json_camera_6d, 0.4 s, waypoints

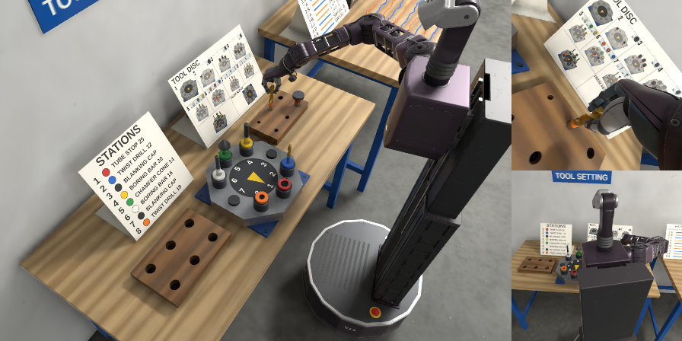R 58 -310 1606, -1 61 79, -96 -21 16, 13, tips 12 22 105, 20 47 106, 6 48 106, -8 33 56, -18 33 50. Base. Camera 1997, 1 -61 -79
{"arm": {"position": [0.058, -0.310, 1.606], "rotation": [-0.263, 0.761, -0.593, -0.965, -0.213, 0.155], "gripper": 0.013, "thumb": [0.012, 0.022, 0.105], "index": [0.020, 0.047, 0.106], "middle": [0.006, 0.048, 0.106], "ring": [-0.008, 0.033, 0.056], "little": [-0.018, 0.033, 0.050]}, "base": [0.000, 0.000, 0.000]}

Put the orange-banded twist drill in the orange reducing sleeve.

{"arm": {"position": [0.058, -0.315, 1.600], "rotation": [-0.262, 0.763, -0.591, -0.965, -0.213, 0.153], "gripper": 0.000, "thumb": [0.013, 0.035, 0.102], "index": [0.019, 0.042, 0.104], "middle": [0.005, 0.045, 0.103], "ring": [-0.008, 0.033, 0.053], "little": [-0.017, 0.033, 0.048]}, "base": [0.000, 0.000, -0.001]}
